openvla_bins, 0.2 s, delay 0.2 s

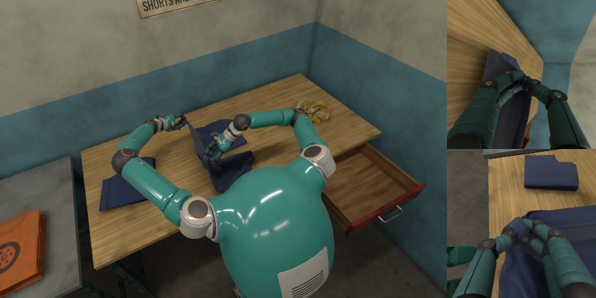R -70 46 1145, -62 67 41, -31 -69 66, 0, tips 0 -1 143, 12 8 148, -12 -1 145. L -213 -155 1343, 52 -24 82, 33 -83 -45, 0, tips 0 8 146, 12 -4 148, -12 -4 147. Base. Camera 1871, -8 -67 -73

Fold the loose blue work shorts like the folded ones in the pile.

112 147 136 130 129 123 0 128 128 128 128 128 128 128 128 128 112 147 137 123 125 131 0 128 128 128 128 128 128 128 128 128 128 128 128
